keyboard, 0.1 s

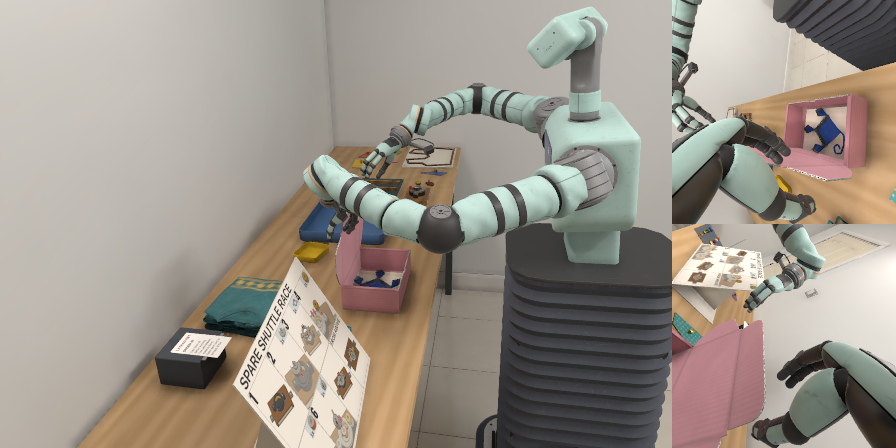R 69 517 1502, -51 86 -2, -57 -35 -74, 48, tips 13 9 105, 18 69 105, 4 69 105. L -28 571 1253, -32 93 21, -70 -8 -71, 47, tips 13 -10 104, 18 -69 105, 4 -69 105. Base. Camera 821, -3 40 92, 100 6 0

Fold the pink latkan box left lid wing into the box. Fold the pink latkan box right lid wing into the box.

R> f1 w11 i3 q5 l1
